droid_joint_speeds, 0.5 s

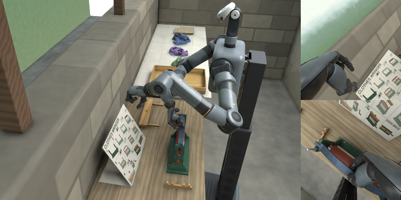R joints 58 -1 -76 89 78 -85 89, 237 236 228, -87 -1 -49, 48 17 -86, 0, tips 18 48 120, 25 64 124, 6 62 123, -14 43 56. L joints -27 64 52 122 90 -69 -8, 445 499 502, 26 -7 -96, -93 23 -27, 18, tips 17 -22 123, 26 -70 125, 6 -43 74, -13 -40 67. Torso joints 823. Base. Camera 68 1548 1225, 23 -81 -53, -96 -29 2

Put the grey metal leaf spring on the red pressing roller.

[0.05, 0.00, -0.13, -0.09, 0.06, 0.15, -0.05, 1.00, 0.000, 0.000, 0.000, 0.000, 0.000, 0.000, 0.000, 0.000, 0.000, 0.000, 0.000, 0.000, 0.00, 0.00, 0.00, 0.00, 0.00, 0.00, 0.00, 0.81, 0.000, 0.000, 0.000, 0.000, 0.000, 0.000, 0.000, 0.000, 0.000, 0.000, 0.000, 0.000, 0.002, 0.000, 0.000, 0.000]
